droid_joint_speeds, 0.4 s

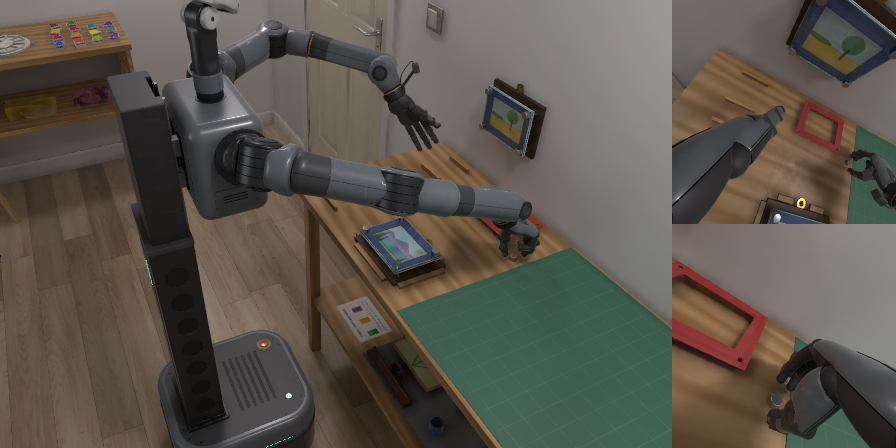R joints 73 56 -96 50 -88 31 -153, 731 -347 832, 0 0 -100, 98 -19 0, 35, tips 17 21 124, 26 72 124, 6 72 125, -13 40 66. L joints 83 55 -82 82 -72 46 -84, 626 -20 1029, -9 -86 -50, -65 -33 68, 27, tips 58 -103 74, 33 -140 101, 6 -153 101, -22 -144 97. Torso joints 643. Base. Camera -223 -1243 1867, 34 71 -61, 91 -43 0

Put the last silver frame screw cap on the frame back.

[-0.05, -0.05, 0.01, -0.07, 0.02, -0.04, -0.03, 0.77, 0.000, 0.014, 0.000, -0.001, -0.013, 0.000, 0.000, -0.016, 0.000, 0.000, 0.000, 0.000, 0.00, 0.00, 0.00, 0.00, 0.00, 0.00, 0.00, 0.73, 0.000, 0.000, 0.000, 0.000, 0.000, 0.000, 0.000, 0.000, 0.000, 0.000, 0.000, 0.000, 0.000, 0.000, 0.000, 0.000]
